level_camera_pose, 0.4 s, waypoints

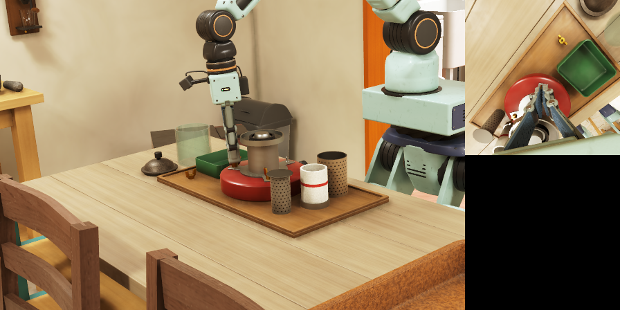R -28 465 1556, 7 100 -3, -8 3 100, 3. Base. Camera 547, -2 29 96, 100 7 0
R493616639507600497492503600003 B500500500

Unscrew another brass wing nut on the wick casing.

R493616639506600497417507555000
